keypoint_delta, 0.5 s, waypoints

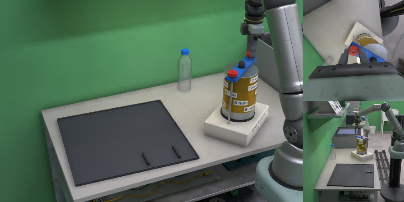R 366 742 1597, 0 100 0, 10 0 -100, 32. Camera 1761, -1 51 86, 100 2 0

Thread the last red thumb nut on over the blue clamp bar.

R500502500545500474455500526
